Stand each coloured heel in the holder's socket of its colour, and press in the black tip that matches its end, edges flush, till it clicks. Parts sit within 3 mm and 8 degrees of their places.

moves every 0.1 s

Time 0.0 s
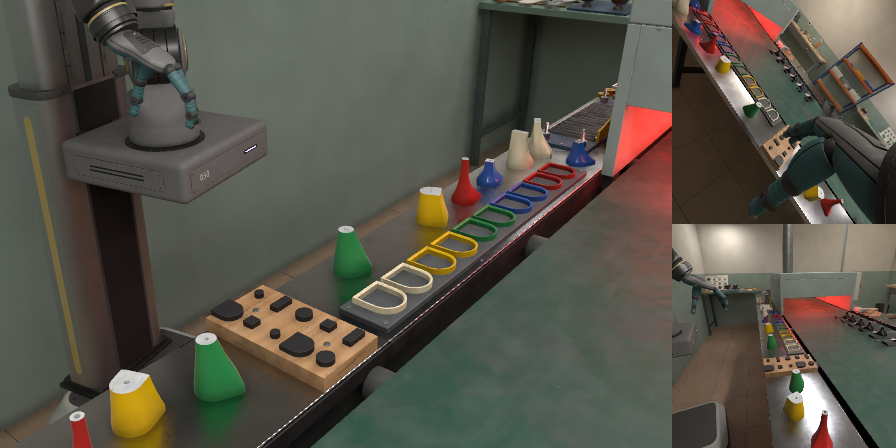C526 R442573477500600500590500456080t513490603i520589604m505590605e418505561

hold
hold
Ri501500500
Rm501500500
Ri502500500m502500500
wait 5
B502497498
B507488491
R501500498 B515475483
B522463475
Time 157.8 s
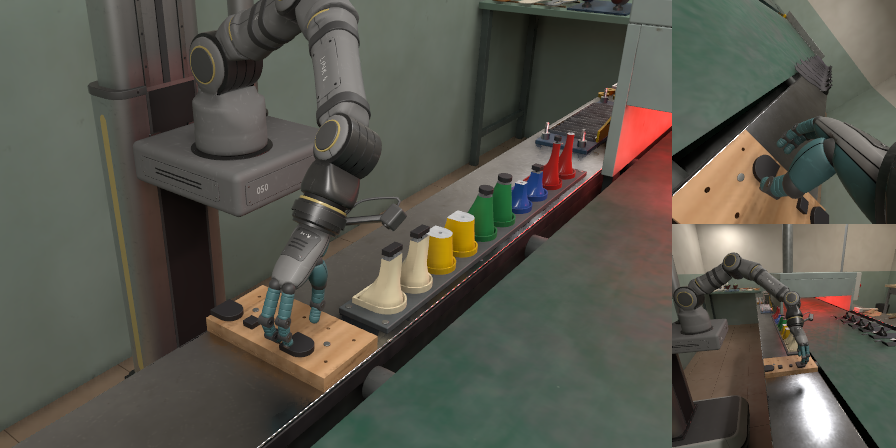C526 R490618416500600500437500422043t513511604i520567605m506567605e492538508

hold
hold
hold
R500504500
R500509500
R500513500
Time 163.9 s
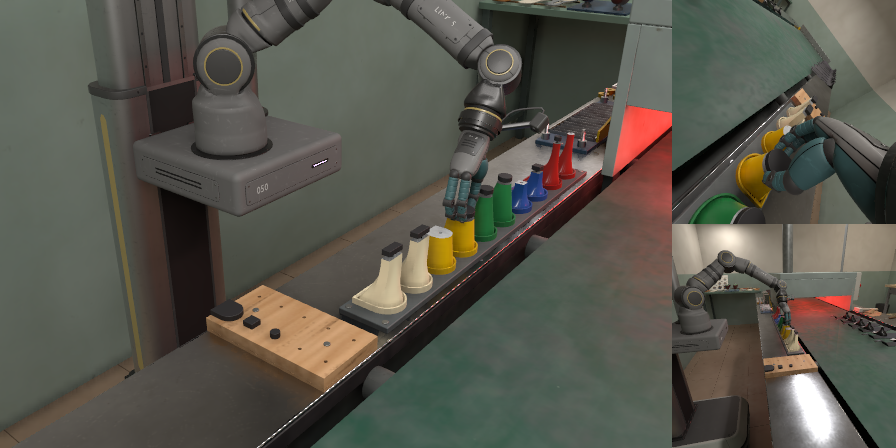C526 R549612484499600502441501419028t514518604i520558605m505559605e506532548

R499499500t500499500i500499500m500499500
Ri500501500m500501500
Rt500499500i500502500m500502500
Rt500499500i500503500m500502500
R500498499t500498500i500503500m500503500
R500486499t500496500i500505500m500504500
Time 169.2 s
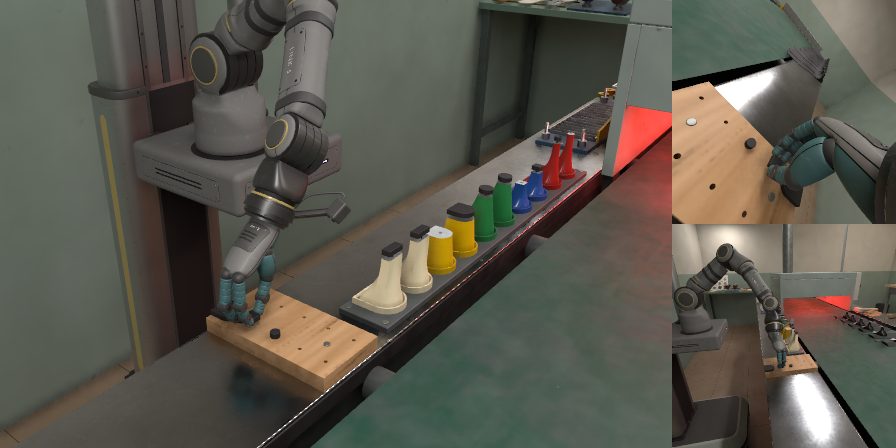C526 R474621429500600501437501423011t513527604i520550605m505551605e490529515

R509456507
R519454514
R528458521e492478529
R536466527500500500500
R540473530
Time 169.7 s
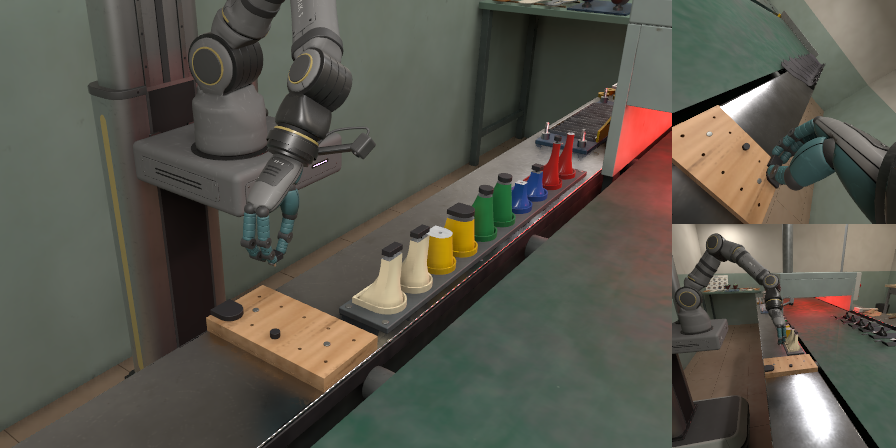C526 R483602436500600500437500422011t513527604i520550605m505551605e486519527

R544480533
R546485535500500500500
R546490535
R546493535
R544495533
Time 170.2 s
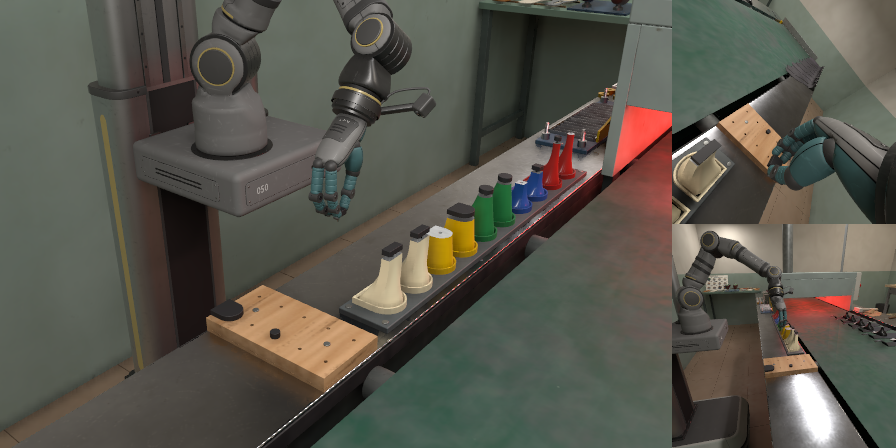C526 R501596450500600500437500422011t513527604i520550605m505551605e487515538

R540497530
R532498523
R523499517
R513499509
R506500504
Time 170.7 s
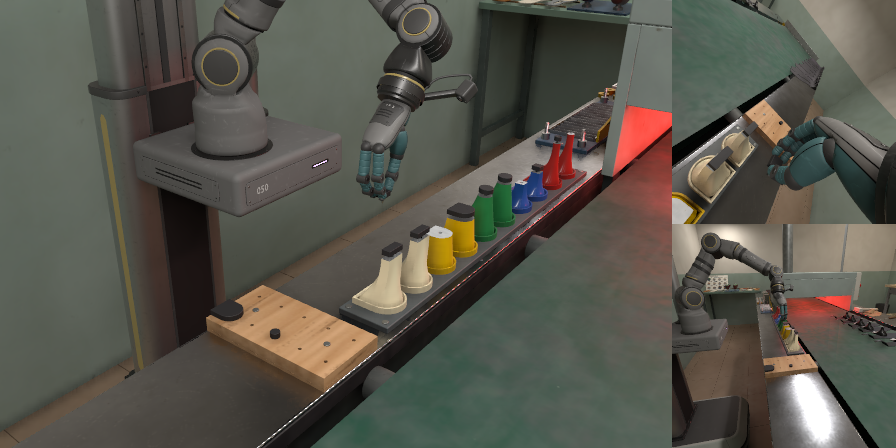C526 R517594462500600500437500422011t513527604i520550605m505551605e489516543

hold
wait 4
R499500499
hold
hold
B500504500
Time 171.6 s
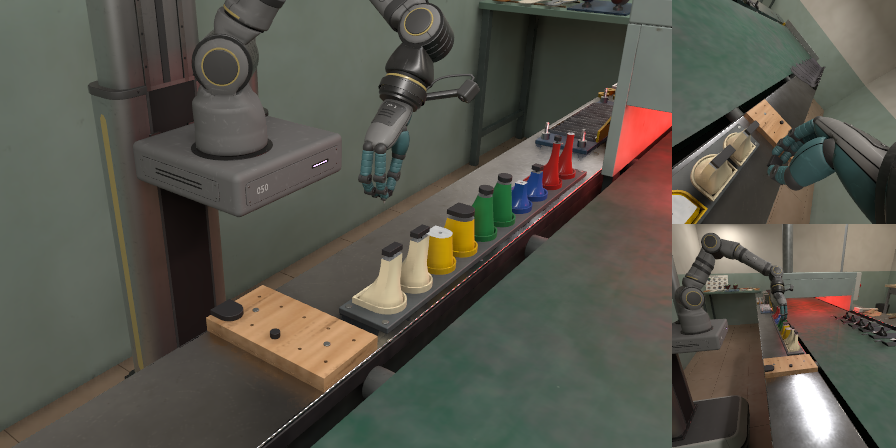C526 R517594462500600500437500422011t513527604i520550605m505551605e489516542

B500515500
B500531500
B500545500
B500553500
B500554500
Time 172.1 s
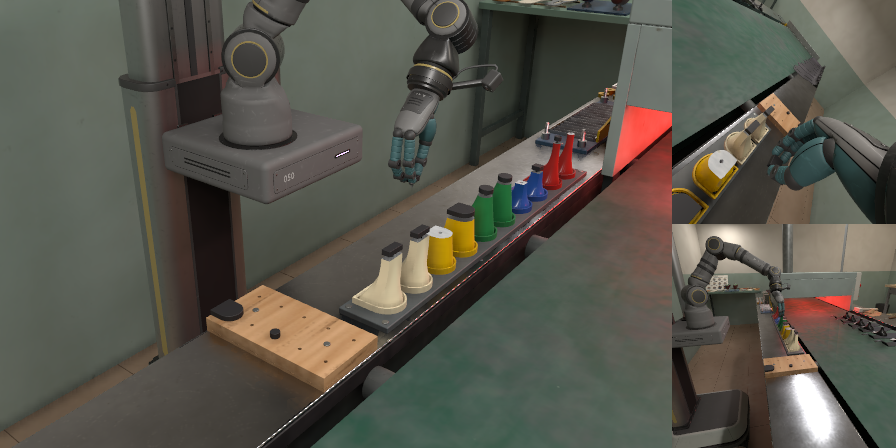C526 R528594476500600500437500422011t513527604i520550605m505551605e500516556

B500548500
R499500499 B500535500
B500519500
hold
Ri498492497
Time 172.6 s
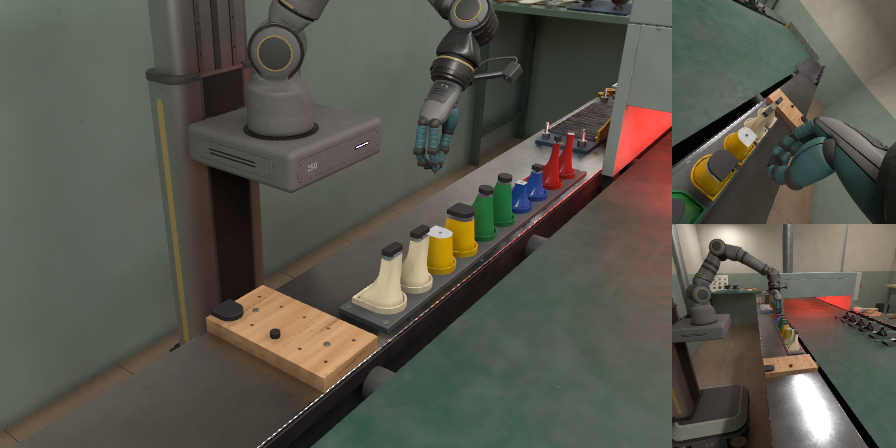C526 R538594488500600500437500422011t513527604i520550605m505551605e510516568

hold
hold
hold
hold
R501500500
R508500506
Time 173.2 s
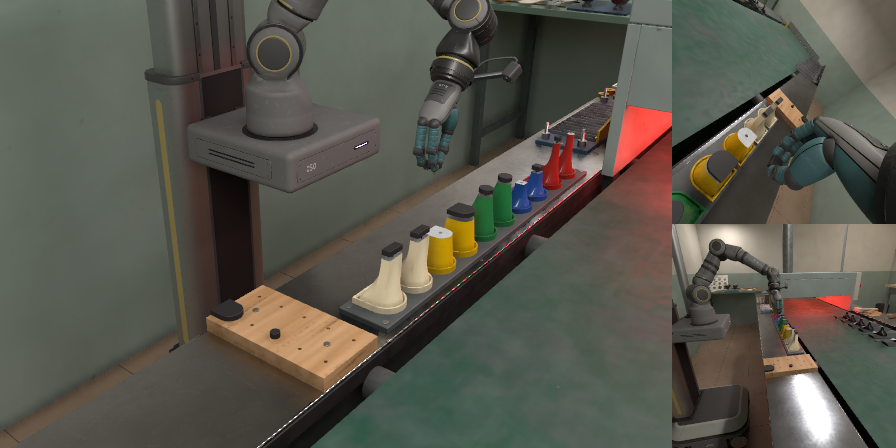C526 R538594488500600500437500422011t513527604i519550605m505551605e510516568

R517500513
R528500522
R537501528
R543503532499500500500
R546504534
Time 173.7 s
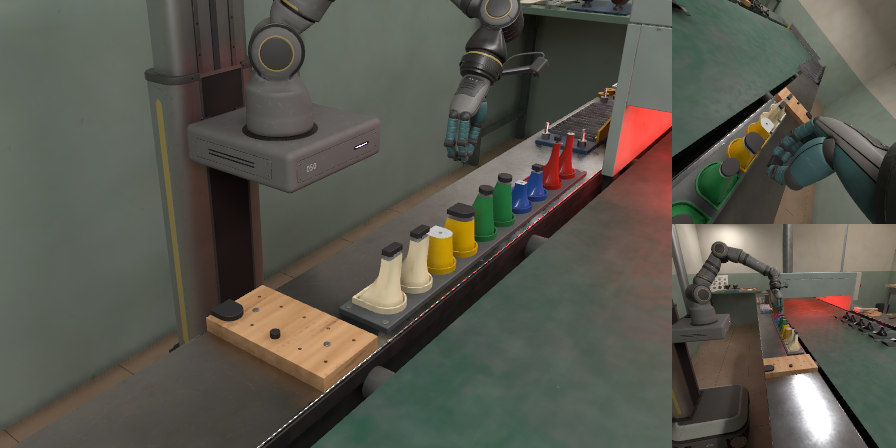C526 R553595499500600499437499422011t513527604i519550605m505551605e513519571

R546505535499500499500
R546507536
R546511535
R545515534
R539521530
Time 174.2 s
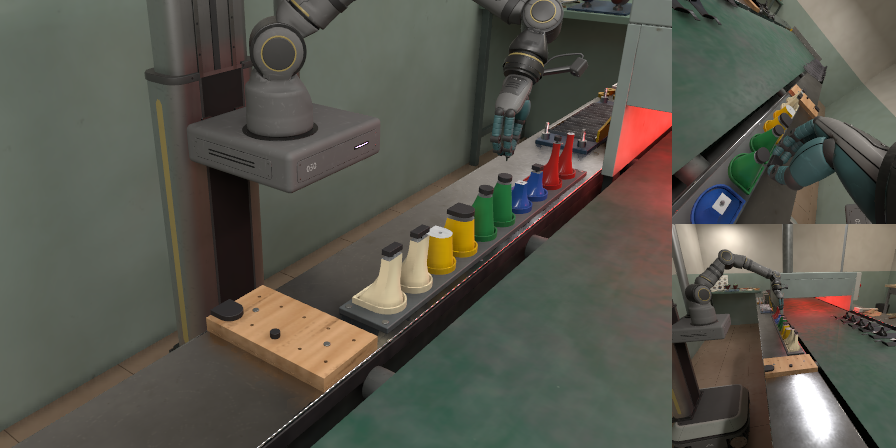C526 R573600516500600498437499422011t513527604i519550605m505551605e523527576

R532524525499500499500
R521525516
R512522509
R505514503
hold
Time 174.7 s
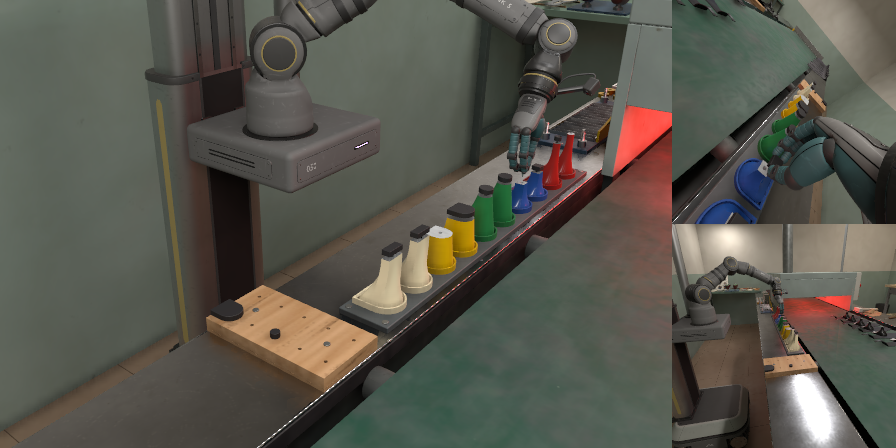C526 R581609522501600498437499422011t513527604i519550605m505551605e529535578

R500501499
hold
hold
R499503499
R499506499
R499508499
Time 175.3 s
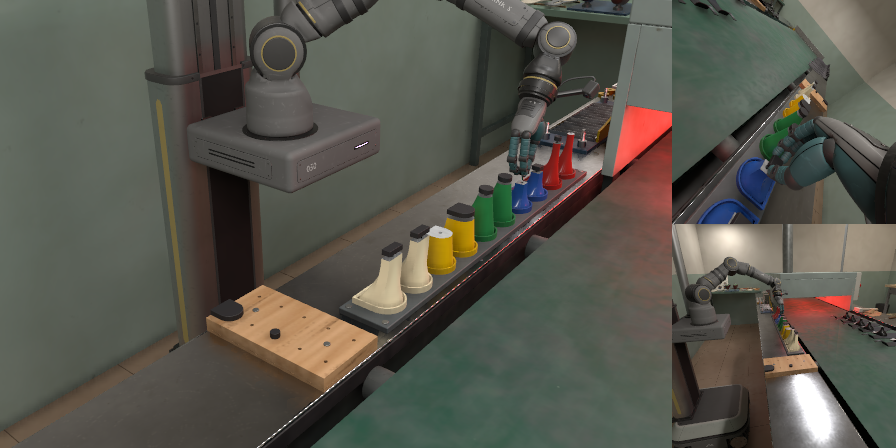C526 R581611522501600498437499422011t513527604i519550605m505551605e529536578

R499508499
R499507499
R500507499
R500508500
R500509500
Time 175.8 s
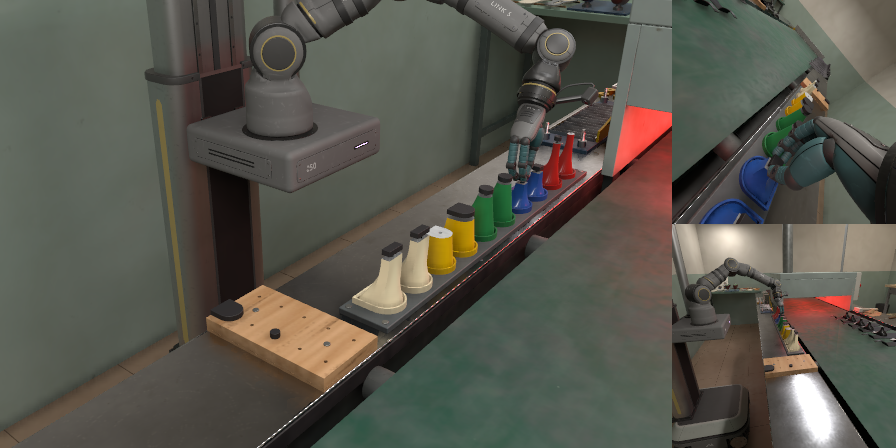C526 R581613522501600497437499423011t513527604i519550605m505550604e530537578

hold
hold
R500506500
hold
hold
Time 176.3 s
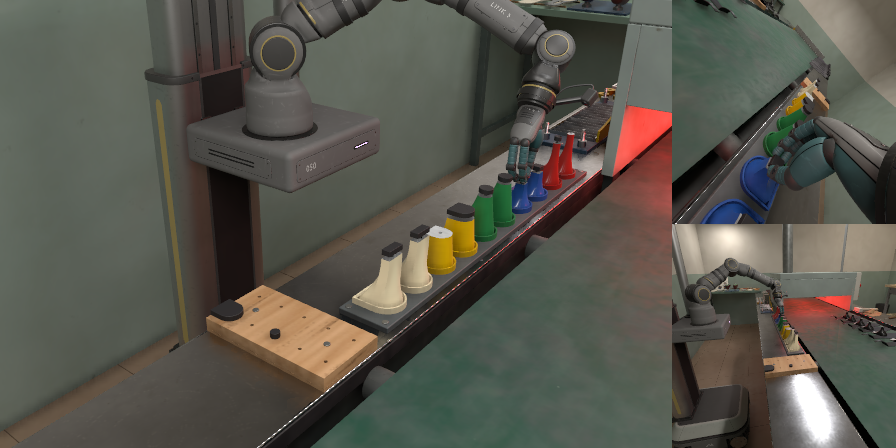C526 R581614522502600497437499422011t513527604i519550605m505550604e530537578

R499502500t500507498i500496499m500497499
R499500500t500501500i500500501m500499500
R500500500t500499500i500501500m500501500
R500500500t500499500i500501500m500502500
Rt500498500i500502500m500502500
R499497499t500498500i500503500m500503500
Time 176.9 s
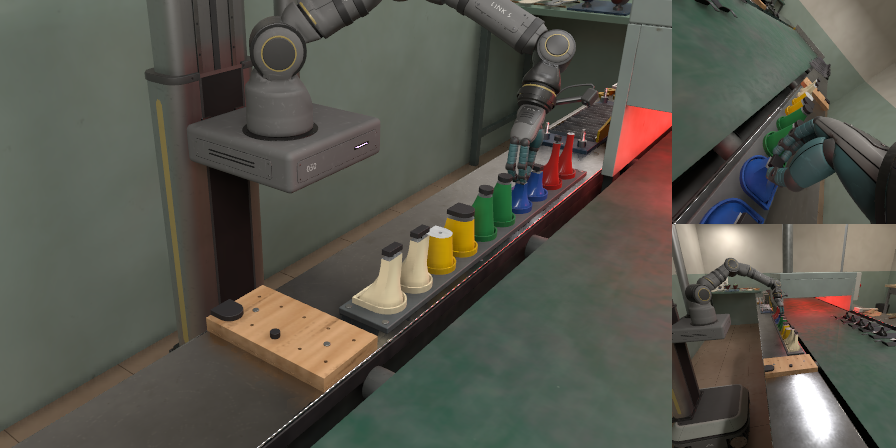C526 R581614522501600498437499422016t513524604i520553605m506553605e530537578

R499486499t500498500m500502500
R497472498500499500500i500503500m500502500
R489457492t500493500i500508500m500508500
R478450483500497500500t500488500i500513500m500513500
R462459471500494500500m500511501
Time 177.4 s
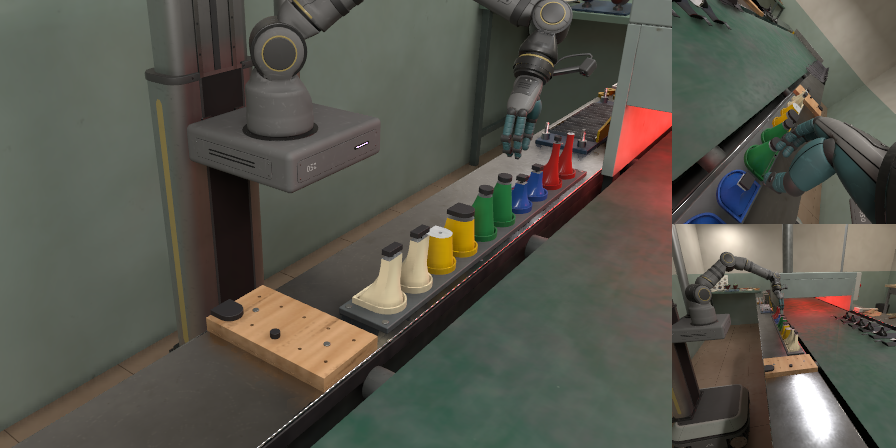C526 R576598518502600498439499421036t512515604i520564605m506564605e525530578

R448475461500489501500
R439490455500484501500
R436497453500480501500m500501500
R436499453500478501500
R436500453500478501500
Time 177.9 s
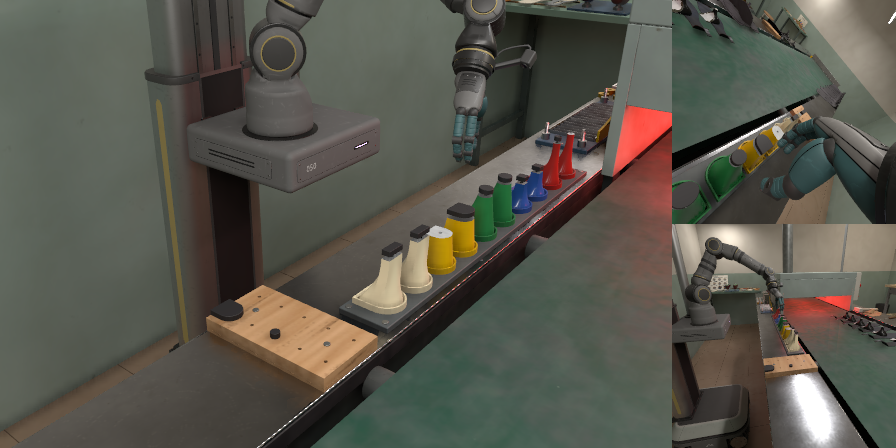C526 R549594498501600498463499407044t512511604i520568605m506568605e507514573

R437500453500478501500
R437500453500478501500
R437500453500477501500
R438500454500478501500
R442500457501479501500
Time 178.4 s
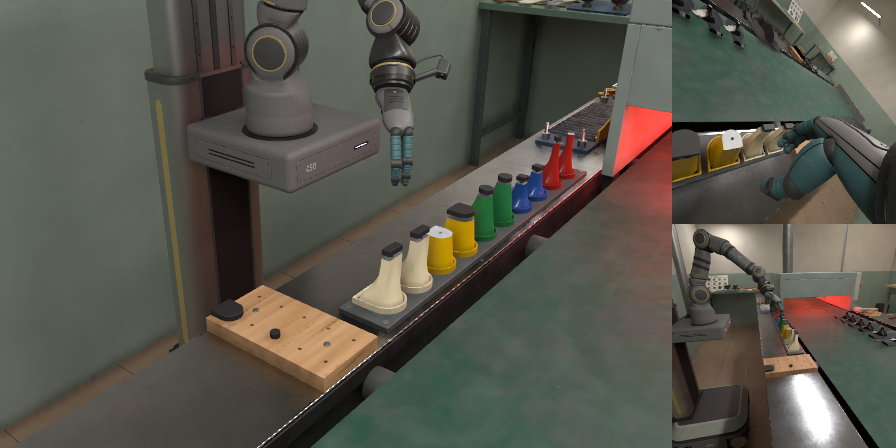C526 R521594477500600499497499400044t512511604i520568605m506568605e491508566

R447500460500481501500
R450499462500482500500
R450499462499483500500
R449499462500482500500
R445500460500481501500
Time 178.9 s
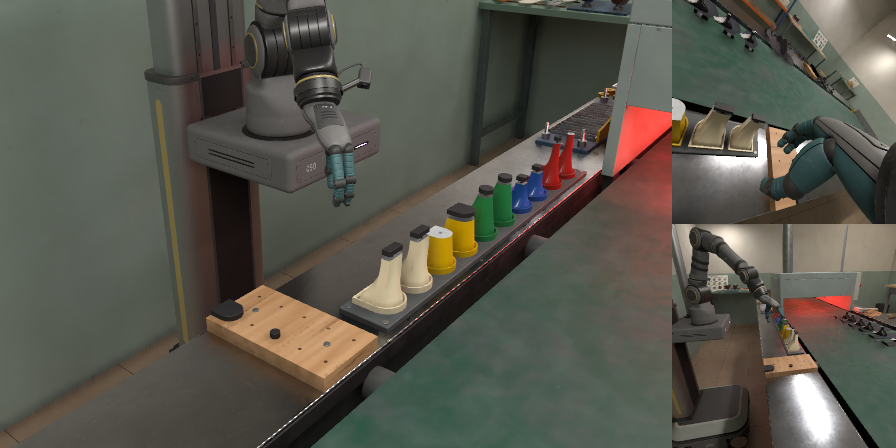C526 R499594459500600500525500403044t512511604i520568605m506568605e482509554

R441500457500479500500
R440501456500478500500
R441502457500477500500
R449512462499476500500
R457526469499476500500
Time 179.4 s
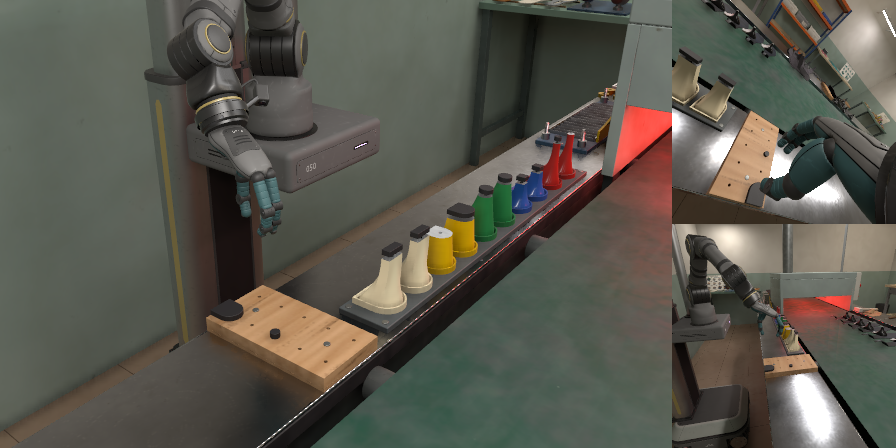C526 R476595442500600501554501416044t512511604i520568605m506568605e468520534

R468541477500478500500
R479551485500480501500
R489549492500484501500
R495540496500488500500
R499525498500493500500
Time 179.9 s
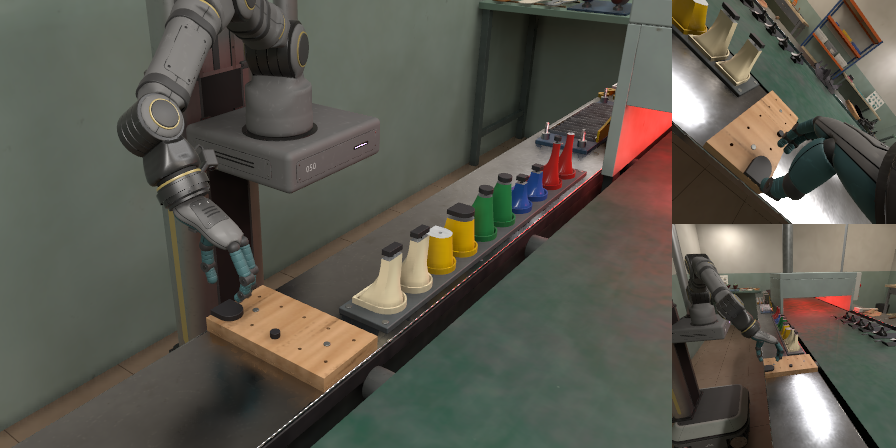C526 R467615435499600501576501435044t512511604i520568605m506568605e459538520

hold
hold
hold
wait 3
R501499501
hold
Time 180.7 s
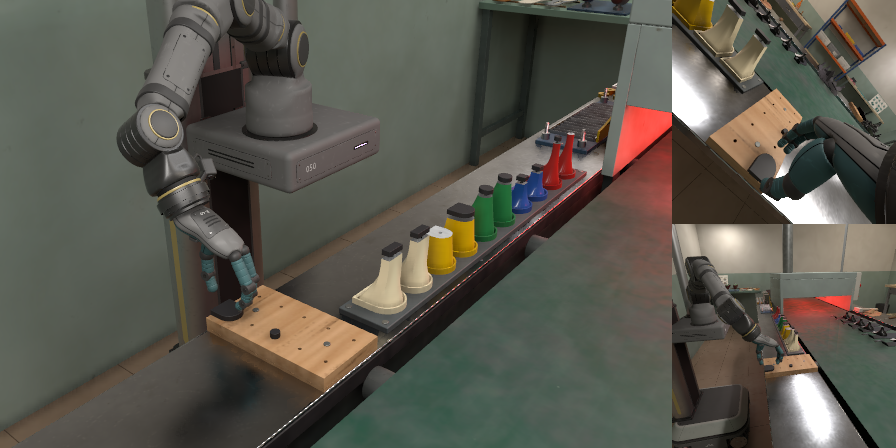C526 R467618435499600501578501437044t512511604i520568605m506568605e458541519

hold
hold
R501505500
R501510500499500500500
R501514500
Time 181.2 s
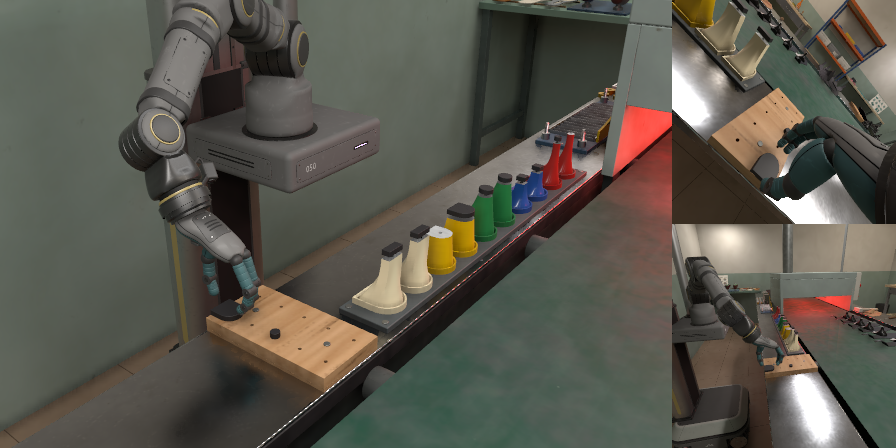C526 R467620435499600501578501437044t512511604i520568605m506568605e458541519

R500513500t500503501i500497500m500497500
R500510500t500505501i500495500m500495500
Rt500505500m500495500
R501503500t500505500i500495500m500495500
Rt500505500i500495500m500495500
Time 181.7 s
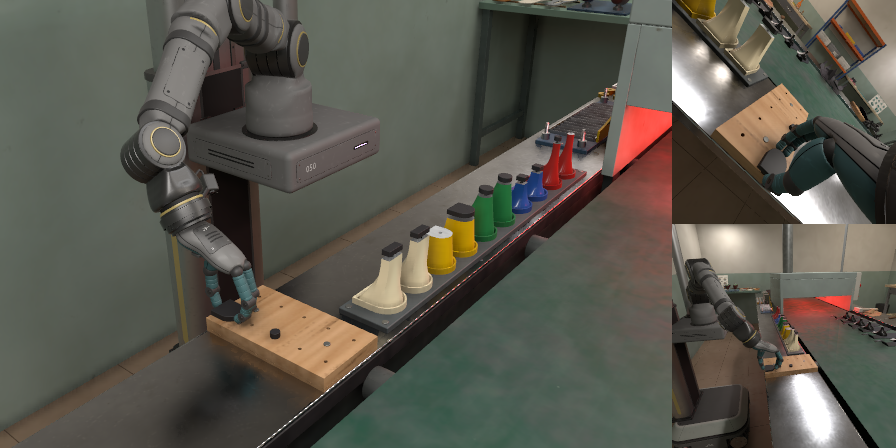C526 R467624435499600500578500437033t512516605i520562605m506562605e457543518

Rt500499500i500495500m500495500
Ri500497500m500495500
Rt501506499m500498499
Rt501514498i500497499m500497499
Rt502520496i500494499m500495498
R500499500i499493498m499493498
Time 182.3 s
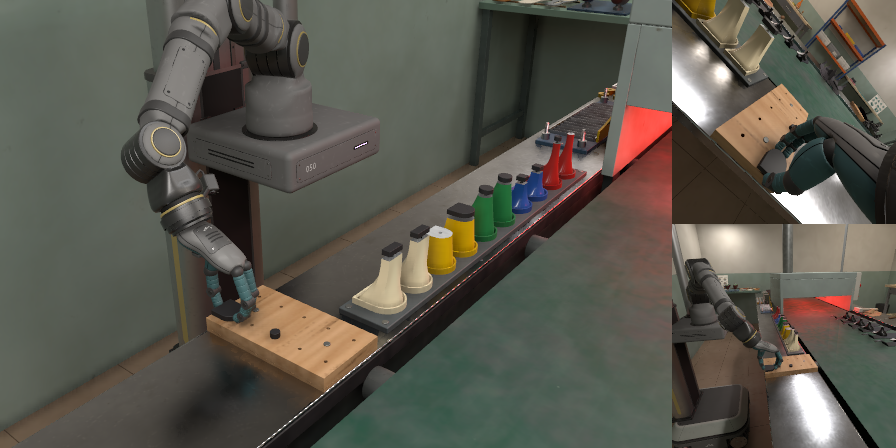C526 R467624435499600500578500437030t513517605i520560605m506560605e457543518

R501488500t501518496i499491498m499492497
R502475501
R509459504
R519451509
R534452516
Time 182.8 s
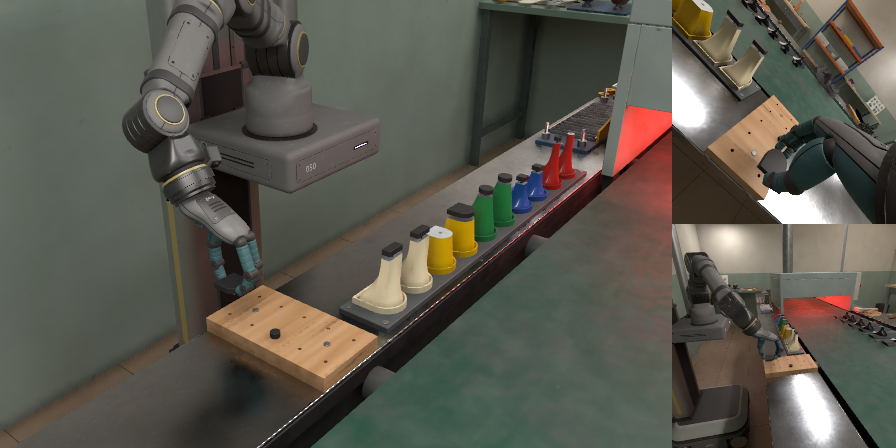C526 R469612436499600500578500437029t512517605i520560605m505559605e460535522

R548460523
R558472527500499499500
R562481529
R564490530
R565494531500500500500
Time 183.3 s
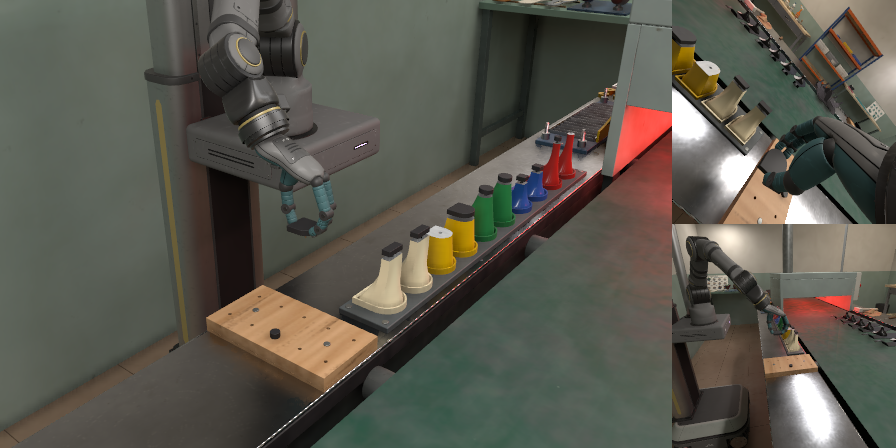C526 R494599448500600499578500438029t512517605i520560605m505559605e469520534

R565498531
R565499531499500499500
R565502531
R564505530
R559510528
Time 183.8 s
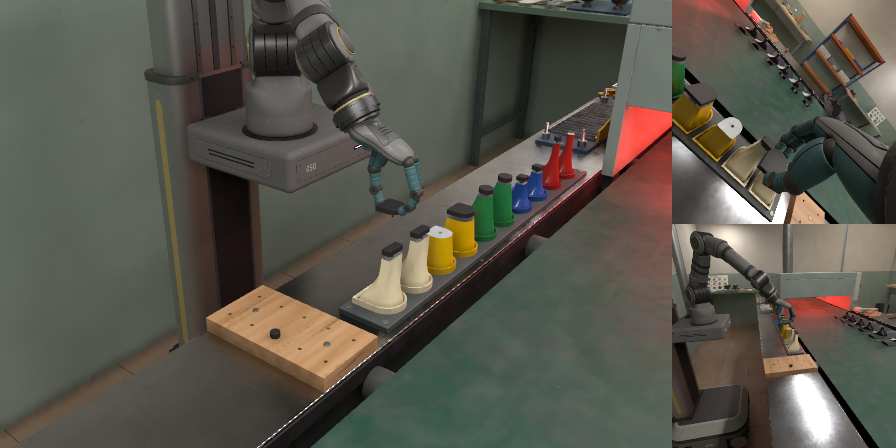C526 R523599463501600498578499437029t512517605i520560605m505559605e479515542

R551514524
R537519518
R523520511
R511515505
hold
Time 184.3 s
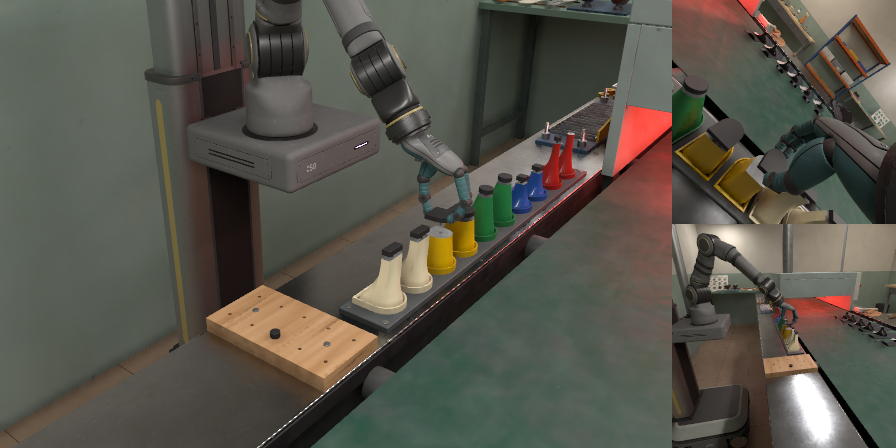C526 R539606470501600499578499437029t512517605i520560605m505559605e484516541

hold
hold
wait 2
R499503500
R499507500
R499509500500501500500
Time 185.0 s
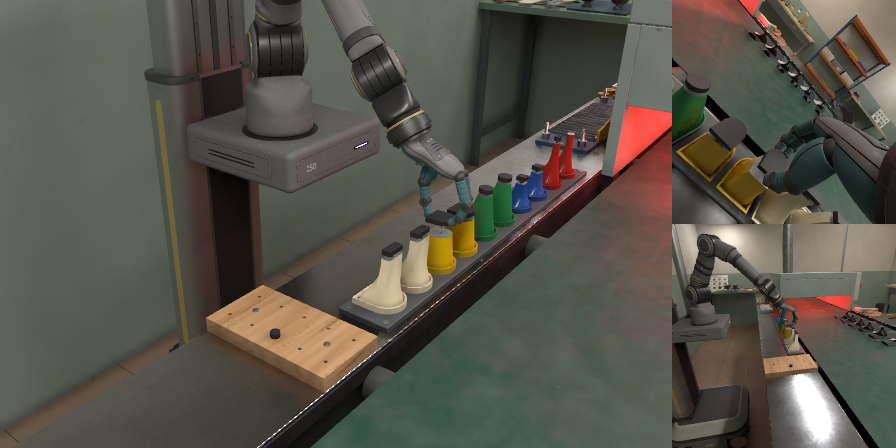C526 R539608471501600499578498437029t512517605i520560605m505559605e484516540

R499508499
R500508499
R500508500
R500509500
R500509500
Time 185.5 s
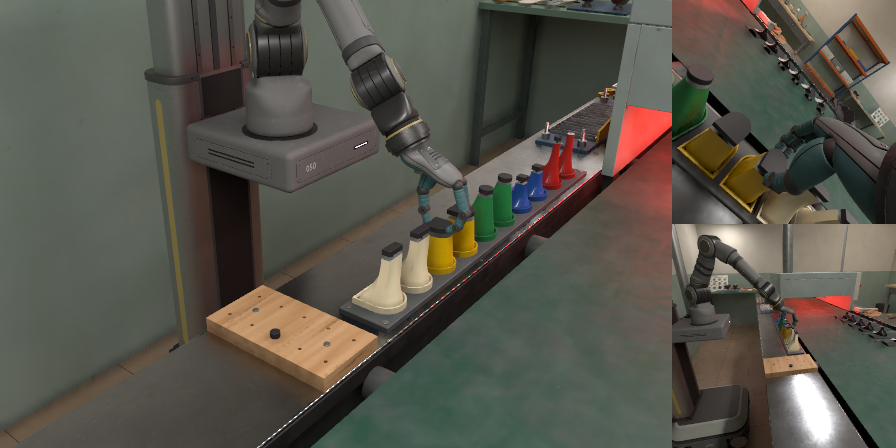C526 R539611471501600498577498437029t512517605i520559605m505559605e484517539

hold
hold
hold
R501503499t500509498i499496499m500497499
R501500499t501500500i500499500m500499500
R501499500t500499500i500501500m500501500
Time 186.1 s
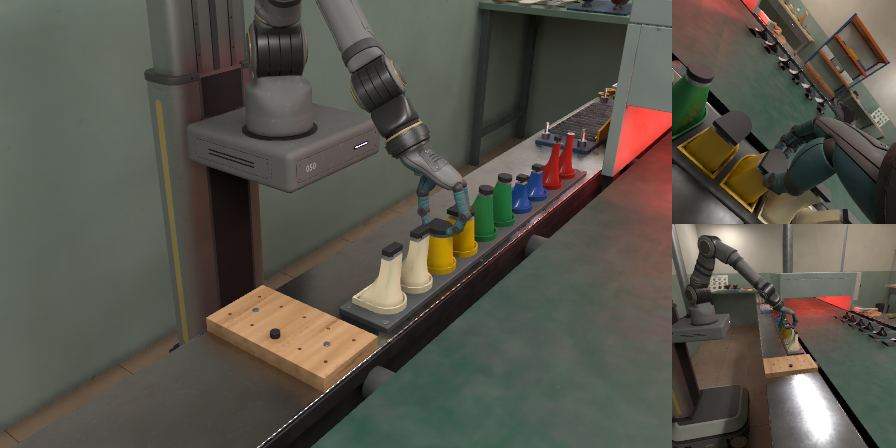C526 R539612471501600498577498437030t512516605i520559605m505559604e484518538

Rt500499500i500502500m500502500
R500500500t500499500i500503500m500503500
R500498500t500498500i500503500m500503500
R500487499t500496500i500505500m500505500
R497474497500501500500t500504500i500497500m501498501
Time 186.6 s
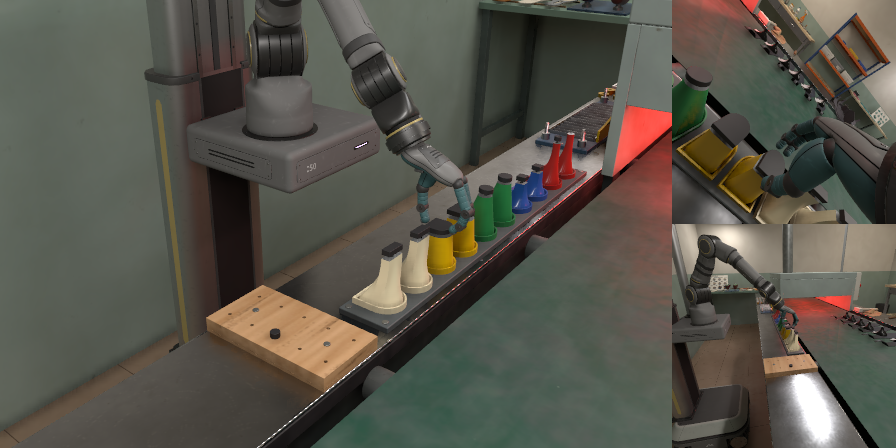C526 R539609470501600498577498437039t512512605i520564605m505564605e484517539

R483469486500506500500t500507500i500495500
R467473472500513500500m500496500
R452482459501518500500t500506500i500496500m500495500
R445490454501520500500t501503499i500499499m500498499
R442495452501521500500t501508498i499496499m500495499
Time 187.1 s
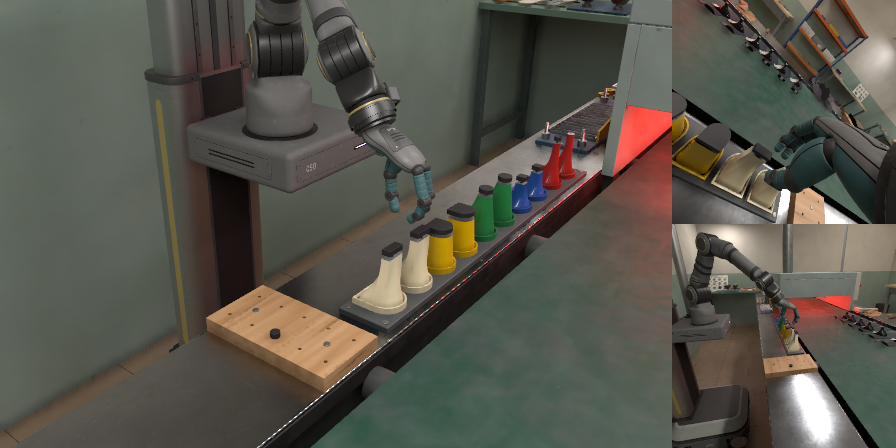C526 R524600458501600499564499423024t513521605i520558605m505558605e483515541

R441498451500522501500t500502500i500499500m500499500
R442502451500522501500t500506499i500497500m500497499
R442505451500522501500t500498501i500501501m500500501
R442512452500522500500i500501501
R444518454500521501500m500501501
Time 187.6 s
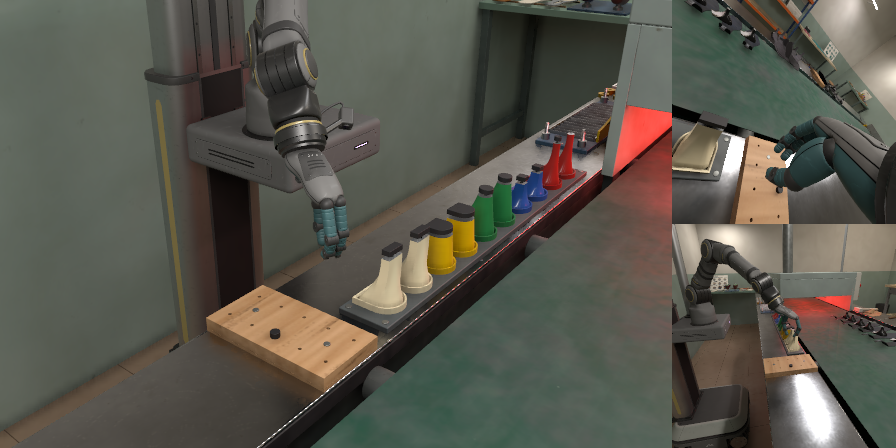C526 R495602433500600500531500405020t513523604i520557606m505556605e482523531

R452529461500518501500
R464536469500515501500
R477538481499512500500
R488533490499508500500
R496521497
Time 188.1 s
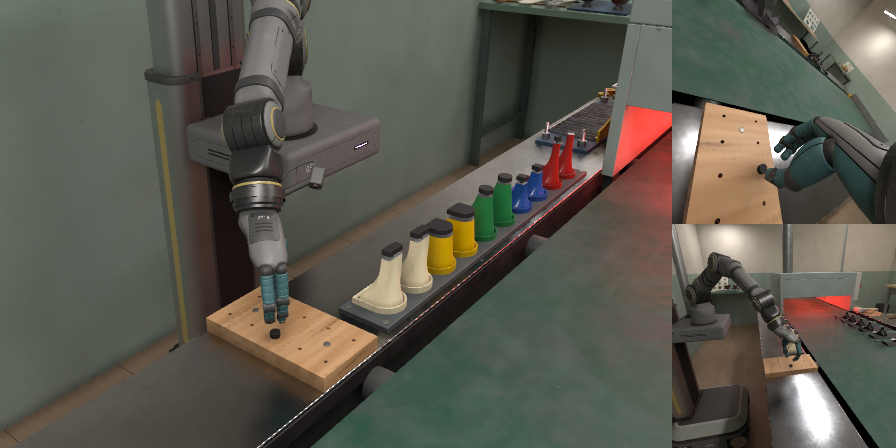C526 R482617423500600501512501401021t513523605i520557606m505556606e481537520

hold
hold
R501500500
R501500500500501500500
hold
hold
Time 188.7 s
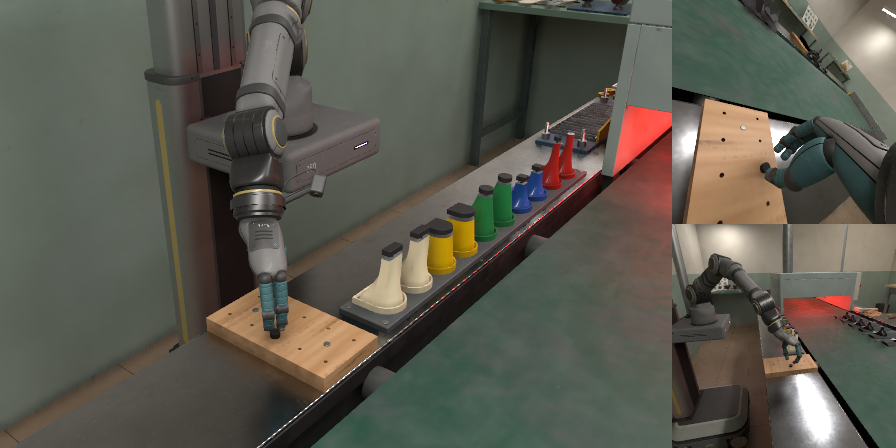C526 R482618423500600500510500401021t513523605i520557606m505556606e481538519

hold
R500504500
R500509500
R500513500
R500513500500499500500t500503500i500496500m500497500
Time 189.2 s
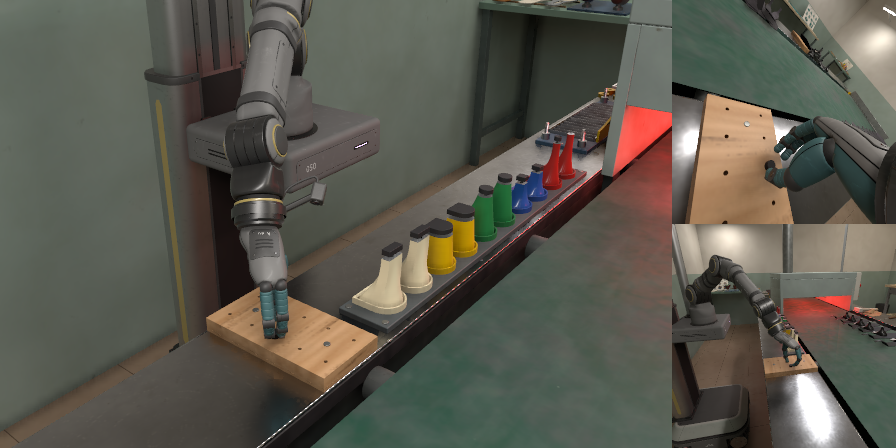C526 R482622423500600501510501401021t513523605i520557606m505556606e481539518

R500510500t500505500i500493500m500494500
R500506500t500505500
Rt500505500i500493500m500494500
R500501500t500505500i500493500m500494500
Rt499500500i500493500m500494500
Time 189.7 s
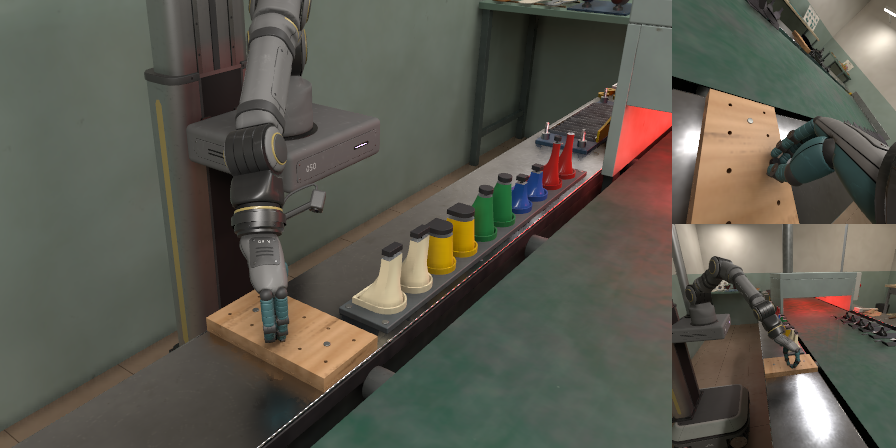C526 R482624422500600500511500401008t513528605i520549606m505549606e481541518

Rt500503499i499496499m500498499
Rt501511496i499495497m500497497
Rt502518494i498494496m499495496
Rt502519493i498493496m499493496
R501499500i498492497
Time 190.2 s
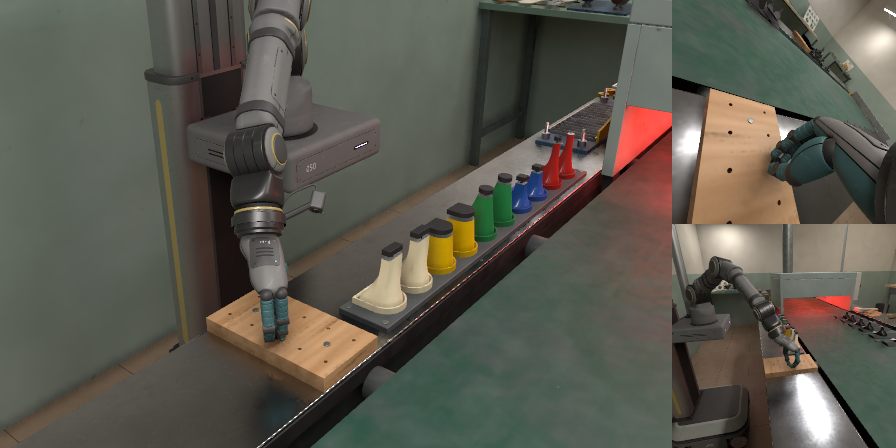C526 R482624423500600500511500401004t513530604i520547606m505548605e481541518

R501487500t501516494i498491497
R503473502
R510457510
R519450520
R532452532e524460536
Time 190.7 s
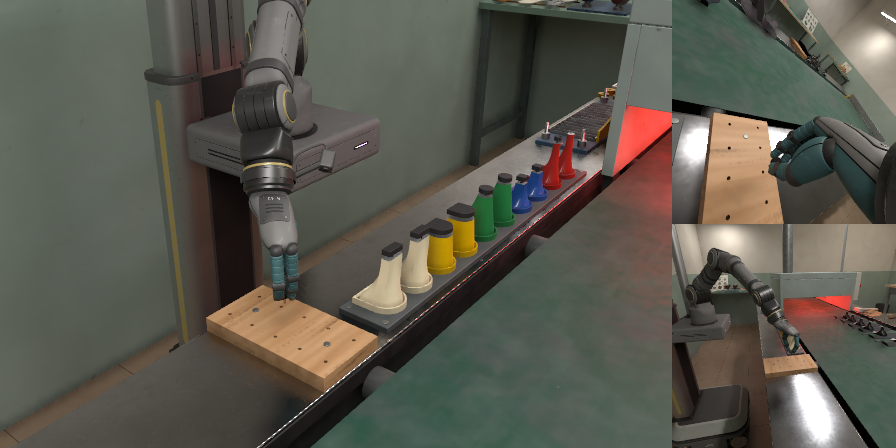C526 R486609427500600500511500401004t513530604i520547606m505548605e483532523

R541459542
R549469549
R551476553
R553483555
R554487555
